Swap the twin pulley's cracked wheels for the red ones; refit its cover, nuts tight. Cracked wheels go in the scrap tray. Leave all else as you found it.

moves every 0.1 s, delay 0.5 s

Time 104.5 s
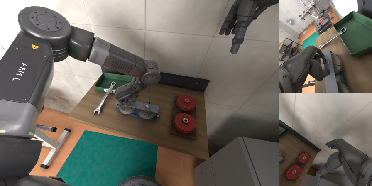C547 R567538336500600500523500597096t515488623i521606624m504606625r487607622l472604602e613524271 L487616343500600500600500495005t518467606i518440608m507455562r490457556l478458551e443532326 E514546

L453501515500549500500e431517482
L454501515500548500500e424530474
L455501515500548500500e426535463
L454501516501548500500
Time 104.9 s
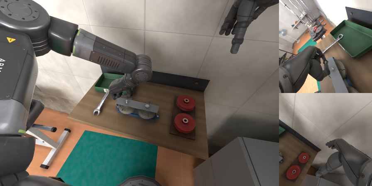C547 R567539336500600500523500597096t515488623i521606624m504606625r487607622l472604602e613525271 L479610345500600500594500467005t518467606i518440608m507455562r490457556l478458551e435527323 E514546

L454501516501548500500
L458502514501545500500e457525451
L461505513500541500500
L471516510501530500500
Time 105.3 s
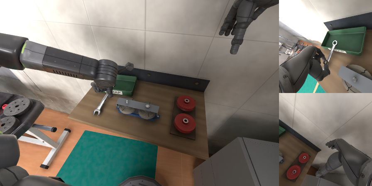C547 R567539336500600500523500597096t515488623i521606624m504606625r487607622l472604602e614525271 L462610351500600499555499416005t518467606i518440608m507455562r490457556l478458551e405533313 E514546

L482529507501518499500
L492541503500509500500
L496545501
L499541500
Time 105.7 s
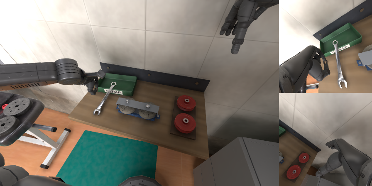C547 R567539336500600500523500597096t515488623i521606624m504606625r487607622l472604602e614525271 L446611357500600500495500400005t518467606i518440608m507455562r490457556l478458551e379545291 E514546

L498534500
L498525500
L498518500e505507508
L499510500t501496499i502507496
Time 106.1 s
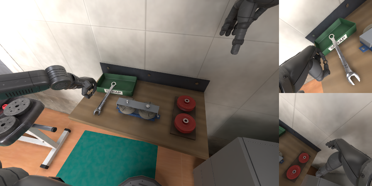C547 R567539336500600500523500597096t515488623i521606624m504606625r487607622l472604602e614525271 L439622359500600500472500404005t518467606i518440608m507455562r490457556l478458551e374551284 E514546

hold
hold
L498502500
hold
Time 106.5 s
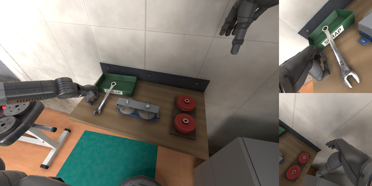C547 R567539336500600500523500597096t515488623i521606624m504606625r487607622l472604602e614525271 L439635359499600500472500404005t518467606i518440608m507455562r490457556l478458551e376553288 E514546

Lt500497499i500504498
Lt500499500i500501500
Lt500501500i500499500
Lt500502500i500498500
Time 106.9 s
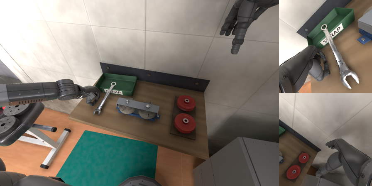C547 R567539336500600500523500597096t515488623i521606624m504606625r487607622l472604602e614525271 L439636359500600500472500404005t518468607i519440608m507455562r490457556l478458551e377555288 E514546

Lt500503500i500498500
Lt500503500i500497500
Lt499506502i499493500m500501503r500502502l500501502
Lt499506500i498492500m500502507r500501504l500501503
Lt499506500i498493500m500501508r500502507l501502506
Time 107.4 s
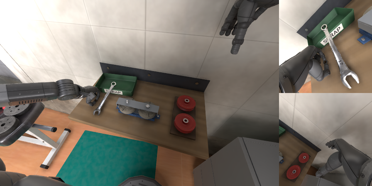C547 R567539336500600500523500597096t515488623i521606624m504606625r487607622l472604602e614525271 L439636359500600500472500404006t518468607i519440608m507455562r490457556l478458551e377555288 E514546

Li499499501m500501507l501500504
Lt499501500i499500501m500500506r500502507l501501506
Lt500499500i500501500r500501504
Lt500495499i500503499m500499500r500500501l501501501
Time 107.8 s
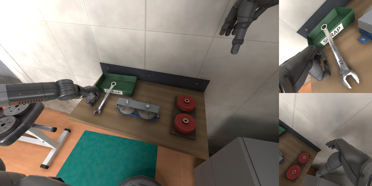C547 R567539336500600500523500597096t515488623i521606624m504606625r487607622l472604602e614525271 L439636359500600500472500404011t518471606i519436607m507455563r490457556l478459551e377555288 E514546

Lt501493498i501505498m500500497r500500497l501500497
L499498500t501493498i501505498l501500497
L499491500i500504499m500500497r500500497l501500497
L499480500t499503502i499497502m500500503r500500502l500500502
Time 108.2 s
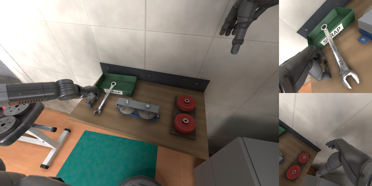C547 R567539336500600500523500597096t515488623i521606624m504606625r487607622l472604602e614525271 L439636359500600500472500404018t517477606i517431607m507457572r490459563l478460557e377555288 E514546

L498467500t499505502r500499503
L500458500500502499500
L504455499500506499500r500500502l500500502
L511462496500515500500
